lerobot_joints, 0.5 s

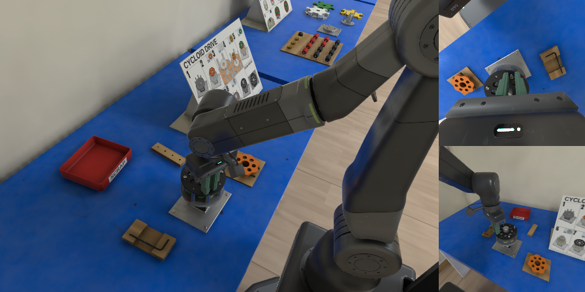R joints -12 18 109 0 53 -143, 408 4 139, 0 0 -100, 43 90 0, 13. Torso joints 414. Base. Camera 220 444 736, 27 -67 -69, -89 -45 9
{"j1.pos": -11.5, "j2.pos": 17.9, "j3.pos": 109.2, "j4.pos": -0.1, "j5.pos": 53.1, "j6.pos": -142.7, "grip.pos": 12, "t1.pos": 414.4, "forward.pos": 0.0, "left.pos": 0.0, "turn_left.pos": 0.0}

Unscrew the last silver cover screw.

{"j1.pos": -11.5, "j2.pos": 16.6, "j3.pos": 108.2, "j4.pos": -0.1, "j5.pos": 55.4, "j6.pos": -129.9, "grip.pos": 12, "t1.pos": 414.4, "forward.pos": 0.0, "left.pos": 0.1, "turn_left.pos": 0.0}
